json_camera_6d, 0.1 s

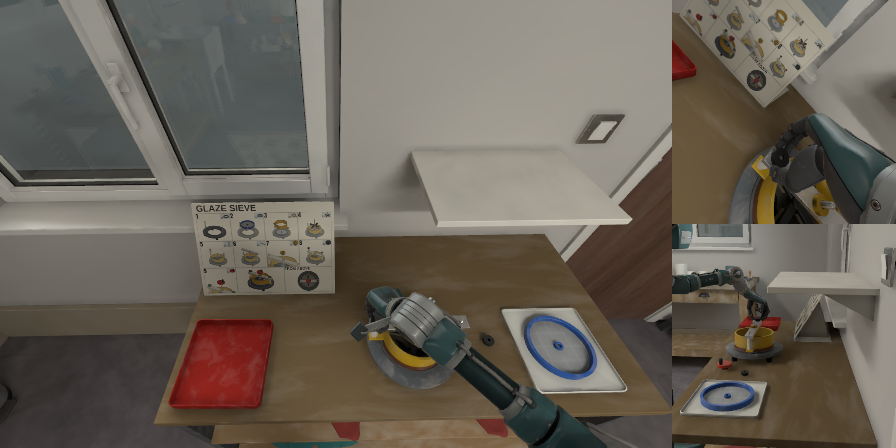R 101 238 715, 0 71 71, -28 -68 68, 27, tips 17 24 124, 23 66 126, 5 67 125, -10 41 56, -22 40 51. Base. Camera 821, 0 -71 -71
{"arm": {"position": [0.101, 0.238, 0.715], "rotation": [-0.961, 0.199, -0.194, -0.278, -0.680, 0.679], "gripper": 0.027, "thumb": [0.017, 0.024, 0.124], "index": [0.023, 0.066, 0.126], "middle": [0.005, 0.067, 0.125], "ring": [-0.010, 0.041, 0.056], "little": [-0.022, 0.040, 0.051]}, "base": [0.000, 0.000, 0.000]}

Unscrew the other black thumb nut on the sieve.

{"arm": {"position": [0.101, 0.238, 0.715], "rotation": [-0.961, 0.198, -0.194, -0.277, -0.680, 0.678], "gripper": 0.046, "thumb": [0.016, 0.014, 0.124], "index": [0.023, 0.081, 0.125], "middle": [0.005, 0.077, 0.125], "ring": [-0.010, 0.040, 0.062], "little": [-0.021, 0.039, 0.056]}, "base": [0.000, 0.000, 0.000]}
